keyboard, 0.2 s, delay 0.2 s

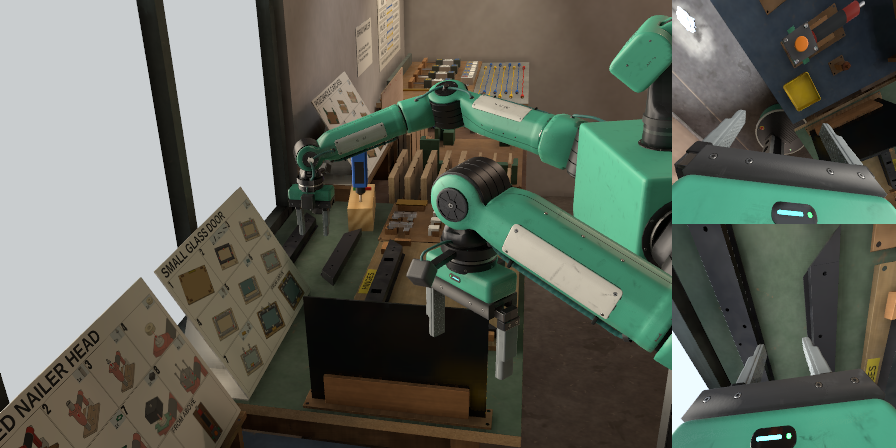R -102 761 1680, 0 100 0, 97 0 -24, 54. L 138 513 752, 1 100 0, -56 0 83, 110. Base. Camera 821, -2 41 91, 100 6 0

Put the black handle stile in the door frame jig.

R> d1 r2 s2 L> d2 s2 B 13 -9 0.0
